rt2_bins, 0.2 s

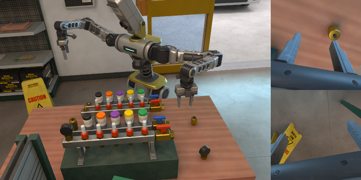R 321 -440 1099, 0 0 -100, 65 76 0, 110. L 191 475 993, 0 -1 -100, -75 66 0, 54. Base. Camera 1109 989 1759, -61 -58 -54, -67 74 -5

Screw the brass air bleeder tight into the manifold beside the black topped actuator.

0 128 128 128 128 128 128 0 111 151 107 127 128 123 129 128 128 128
